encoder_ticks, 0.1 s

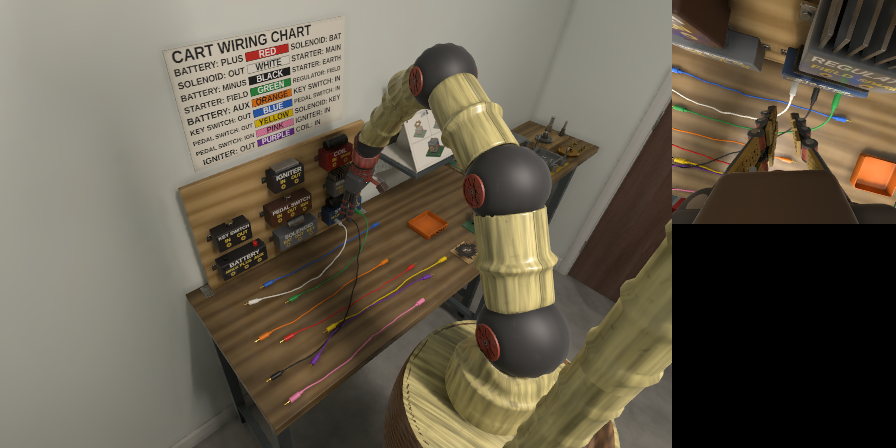R joints 34 34 25 79 14 33 -52, 626 -356 1037, 20 3 -98, 11 -99 -1, 20. Torso joints 401. Camera 45 434 1833, 47 -59 -65, -78 -63 1
2435,2440,2332,2948,2210,2427,1459,20,401

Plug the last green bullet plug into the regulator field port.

2406,2399,2352,2988,2238,2448,1319,20,401
